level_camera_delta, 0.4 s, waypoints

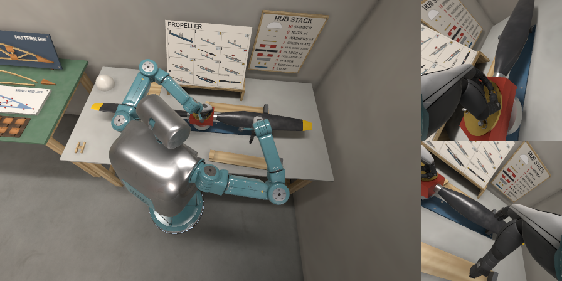R 267 905 550, 0 100 0, 31 0 95, 96, tips 15 -22 118, 21 115 118, 4 117 120. L 14 1030 721, -1 100 1, -70 0 -72, 1, tips 18 -35 106, 20 -57 108, 6 -44 65. Base. Camera 1199, 4 88 47, 100 -4 0

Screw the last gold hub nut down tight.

R500501500500500500500t500500500m500500499 L502500500499587500499t501492496i501508496m500499498 B500500500
